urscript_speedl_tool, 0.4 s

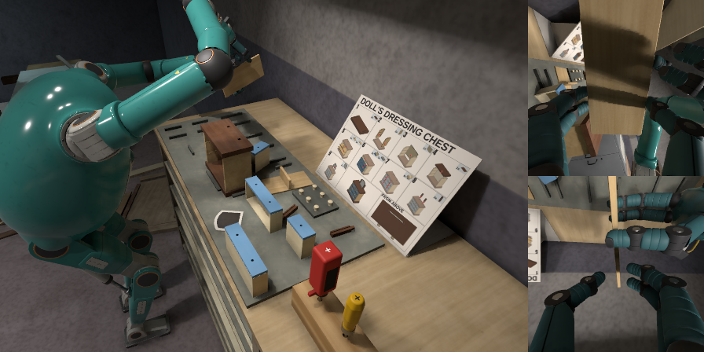R -69 343 1128, 53 75 39, -58 0 81, 29, tips 0 -24 146, 12 23 147, -12 23 147. L -100 417 1116, 60 -1 -80, -23 -96 -17, 75, tips 0 48 146, 12 -44 147, -12 -44 147. Base. Camera 689, 0 60 80, 100 0 0

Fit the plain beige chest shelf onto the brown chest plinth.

speedl(in_tool([-0.002, 0.004, 0.061, 0.01, 0.02, -0.04]), a=5) # right
rq_move(195) # right
set_thumb([0.000, 0.000, 0.000]) # right
set_index([0.000, 0.000, 0.000]) # right
set_middle([0.000, 0.000, 0.000]) # right
speedl(in_tool([0.000, 0.000, 0.000, 0.00, 0.00, 0.00]), a=5) # left
rq_move(132) # left
set_thumb([0.000, 0.000, 0.000]) # left
set_index([0.000, 0.000, 0.000]) # left
set_middle([0.000, 0.000, 0.000]) # left
set_base([0.000, 0.000, 0.000])
